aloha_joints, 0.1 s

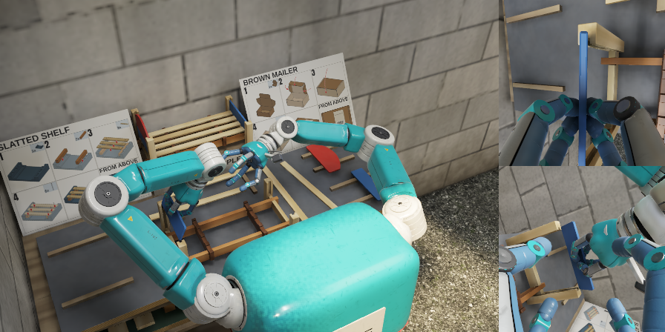R joints 81 44 -53 103 142 -44 16, 383 57 281, -30 93 -21, 85 36 38, 75, tips 0 -44 123, 44 0 123, 0 44 123, -44 0 123. L joints 124 60 -91 122 -78 102 31, 397 228 221, 27 43 -86, 66 -73 -16, 5, tips 0 10 122, 8 0 122, 0 -8 122, -11 0 122. Torso joints 347. Base. Camera -638 501 1293, 68 -33 -66, -45 -89 -2
[2.170, 1.044, -1.581, 2.126, -1.353, 1.775, 0.547, 0.04, 0.000, 0.010, 0.122, 0.008, 0.000, 0.122, 0.000, -0.008, 0.122, -0.011, 0.000, 0.122, 1.415, 0.765, -0.933, 1.792, 2.485, -0.762, 0.276, 0.60, 0.000, -0.044, 0.123, 0.044, 0.000, 0.123, 0.000, 0.044, 0.123, -0.044, 0.000, 0.123, 0.347, 0.000, 0.000, 0.000]

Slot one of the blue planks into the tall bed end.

[2.165, 1.041, -1.583, 2.131, -1.357, 1.771, 0.554, 0.00, -0.001, -0.010, 0.108, -0.021, -0.003, 0.099, -0.003, 0.021, 0.099, 0.016, -0.003, 0.102, 1.415, 0.765, -0.933, 1.792, 2.485, -0.762, 0.276, 0.59, 0.000, -0.044, 0.123, 0.044, 0.000, 0.123, 0.000, 0.044, 0.123, -0.044, 0.000, 0.123, 0.347, 0.000, 0.000, 0.000]
